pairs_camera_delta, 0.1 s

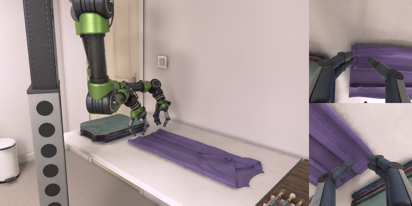R -88 167 1455, 0 97 24, -99 4 -16, 31, tips 0 -24 145, 12 24 147, -12 24 146. L 44 127 1618, -1 97 24, 72 18 -67, 31, tips 0 25 146, 12 -23 147, -12 -24 147. Base. Camera 590, 1 -97 -25

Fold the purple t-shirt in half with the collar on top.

R: position x=-25 y=+7 z=+20 rotation rx=+0.3 ry=-1.4 rz=+0.7 thumb thumb_x=+0 thumb_y=+0 thumb_z=+0 index index_x=+0 index_y=+0 index_z=+0 middle middle_x=+0 middle_y=+0 middle_z=+0 | L: position x=-5 y=+11 z=+1 rotation rx=-0.1 ry=+1.1 rz=+0.3 grip=+1 thumb thumb_x=+0 thumb_y=+1 thumb_z=+0 index index_x=+0 index_y=+0 index_z=+0 middle middle_x=+0 middle_y=+0 middle_z=+0 | base forward=+0 left=+0 turn_left=+0.0
